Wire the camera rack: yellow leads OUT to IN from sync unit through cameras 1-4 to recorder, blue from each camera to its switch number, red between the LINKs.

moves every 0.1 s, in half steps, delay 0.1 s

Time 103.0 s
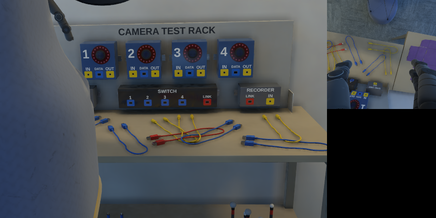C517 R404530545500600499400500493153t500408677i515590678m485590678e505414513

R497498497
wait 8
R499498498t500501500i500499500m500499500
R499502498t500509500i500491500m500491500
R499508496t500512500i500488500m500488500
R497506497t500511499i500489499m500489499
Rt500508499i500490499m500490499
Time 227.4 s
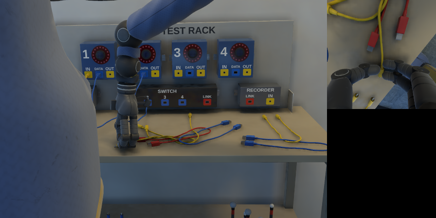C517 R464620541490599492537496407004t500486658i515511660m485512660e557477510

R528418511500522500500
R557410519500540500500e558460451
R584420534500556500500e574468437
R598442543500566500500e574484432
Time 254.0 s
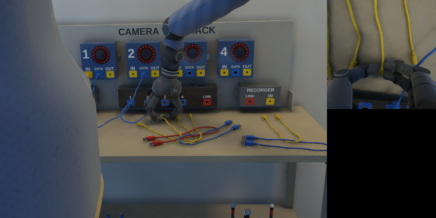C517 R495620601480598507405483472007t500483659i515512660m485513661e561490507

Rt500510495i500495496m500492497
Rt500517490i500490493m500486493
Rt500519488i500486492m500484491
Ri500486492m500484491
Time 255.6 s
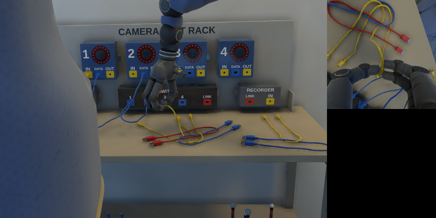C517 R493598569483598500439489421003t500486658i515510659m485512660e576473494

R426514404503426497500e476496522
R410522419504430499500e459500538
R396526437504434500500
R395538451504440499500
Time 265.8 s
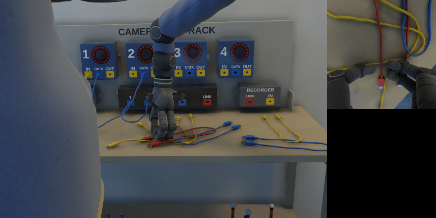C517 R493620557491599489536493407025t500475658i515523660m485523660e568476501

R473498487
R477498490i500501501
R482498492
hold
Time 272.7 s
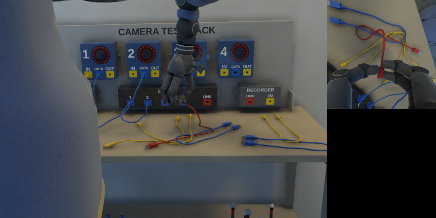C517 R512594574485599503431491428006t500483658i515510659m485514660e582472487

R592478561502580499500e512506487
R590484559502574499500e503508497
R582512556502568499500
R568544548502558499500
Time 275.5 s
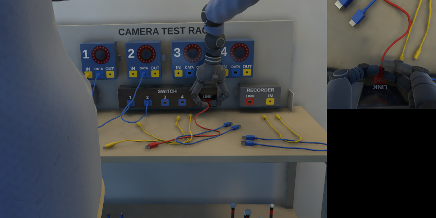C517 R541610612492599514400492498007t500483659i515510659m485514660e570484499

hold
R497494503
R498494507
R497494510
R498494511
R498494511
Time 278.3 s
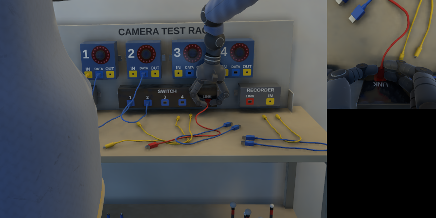C517 R541610614492599514400492498018t500479658i515518660m485519660e569485501

Rt500498500i500503500m500503500
hold
Rm500499500
hold
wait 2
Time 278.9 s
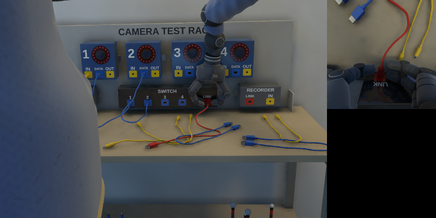C517 R541609614492599514400492498026t500475658i515524660m485523660e569485500

hold
hold
R497496499
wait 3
R499472486
R500452468
R499450432
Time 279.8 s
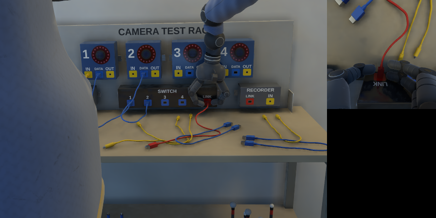C517 R541608613492599514400492498026t500475658i515524660m485523660e570484500

R497466398498506501500
R516478386498530501500
R536486394499558498500e566498423
R558494411499576496500
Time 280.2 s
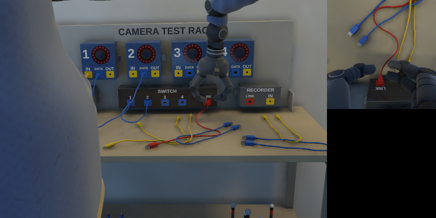C517 R542600595494599515401493508026t500475658i515524660m485523660e585481485

R567500429497584497500
R570520443497578497500
R562536454497564497500
R539546472497538497500e501520497
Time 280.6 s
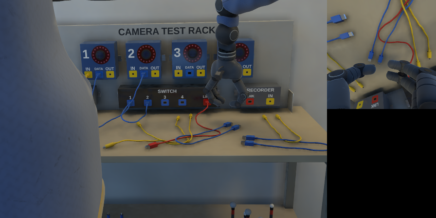C517 R556601579505599515421495561026t500475658i515524660m485523660e595482472

R513542489e493514509
R499524498
R497506497
hold
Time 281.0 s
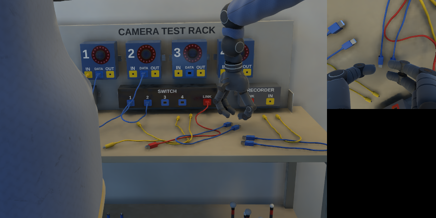C517 R562610576508599512432497573026t500475658i515524660m485523660e595485472

hold
R491502493501500502500
R483510485
R475516475501500504500
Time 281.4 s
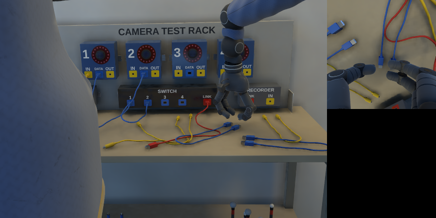C517 R561610575508599512432497573026t500475658i515524660m485523660e595485472

R471520470502502506500
R475518473502502506500
R482510481
R490502491501500502500
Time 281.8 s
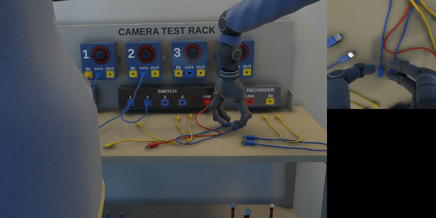C517 R556615570505599513433494574026t500475658i515524660m485523660e597487469

hold
hold
R497496499
hold
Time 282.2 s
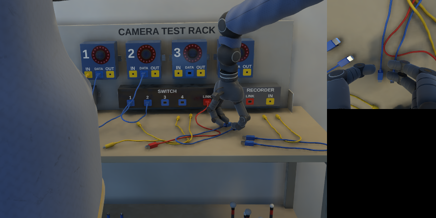C517 R555616569504599513433493574026t500475658i515524660m485523660e597488468

R499500498
R499504498
R499506498
R497506497
R497506497
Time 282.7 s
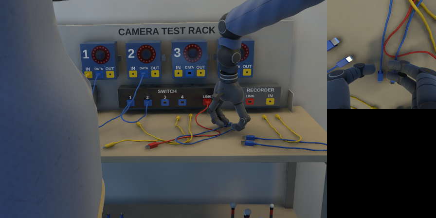C517 R555617569504599513433493574026t500475658i515524660m485523660e597488469

R497506499
R499506498
R499506498
R499506498
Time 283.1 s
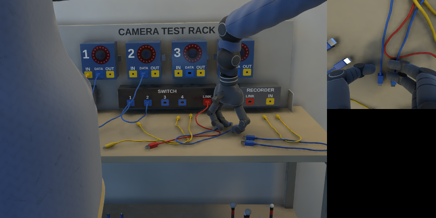C517 R555619569504599513433493574026t500475658i515524660m485523660e596489469

R497506499
R497506499
R499496498
hold
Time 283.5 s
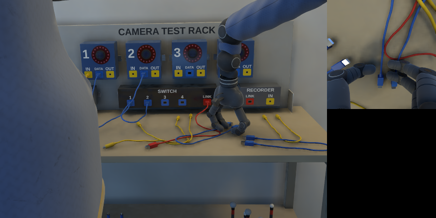C517 R555621569504599513433493574026t500475658i515523660m485523660e596490469

R497496499
hold
hold
hold
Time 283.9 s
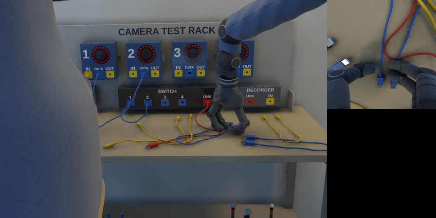C517 R555621570504599513433493574026t500475658i515523660m485523660e596490469

R503496501
R507496506i500500501
R513498512
R517498515
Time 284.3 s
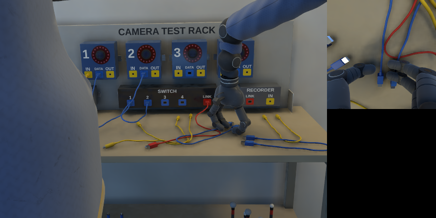C517 R556621571504599513433493574026t500475658i515523660m485523660e596490470

R513496512
R510496509
Ri500501500
hold
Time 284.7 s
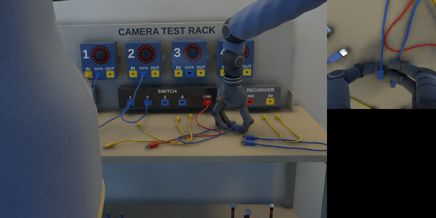C517 R559621574504599513433493574026t500475658i515523660m485523660e595490471

hold
R499496498
hold
R501498497
hold
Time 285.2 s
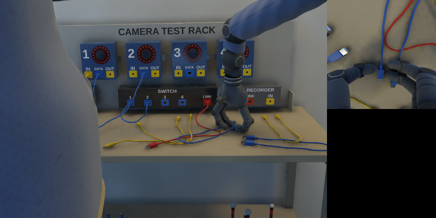C517 R559621574504599513433493574026t500475658i515524660m485523660e595490471

hold
Ri500499500
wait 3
Rt500501501
hold
hold
Rt500505500i500495500m500495500
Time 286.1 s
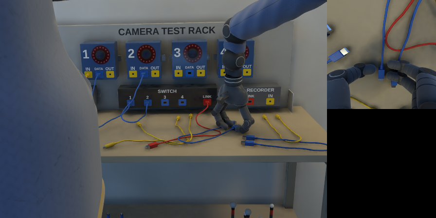C517 R559621573504599513433493574025t500476659i515523660m485523660e595490470

R500498500
R501498502t500504500i500495500m500495500
Rt500503500i500495500m500495500
R499500498i500495500m500495500
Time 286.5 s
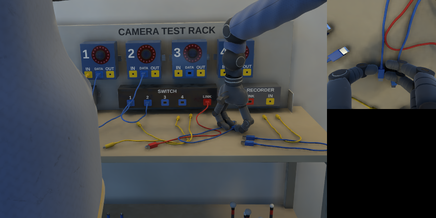C517 R560621574504599513433493574015t500480659i515518660m485518660e595490471

R499502498t500503500i500495500m500495500
Rt500498500i500495500m500500499
Ri500496500
Ri500496500
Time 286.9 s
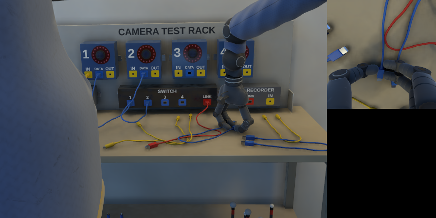C517 R560621574504599513433493574011t500481658i515512659m485516660e595491471

Ri500496501
Ri500496501
Ri500496501
Rt500502500i500500501m500499500
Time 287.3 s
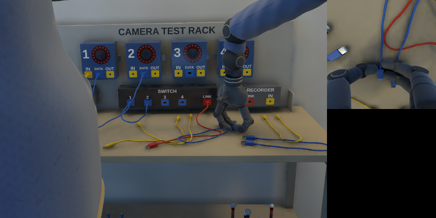C517 R559621574504599513433493574011t500480658i515509659m485516660e595491471

Rt500510496i500495497m500493497
Rt500517492i500489494m500487494
Rt500519489i500486492m500484492
Rt500519489i500485492
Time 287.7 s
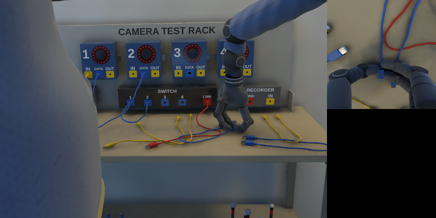C517 R560621574504599513433493574007t500483658i515509659m485515659e595491471

hold
hold
R500472500m500484492
R499444503500496500500
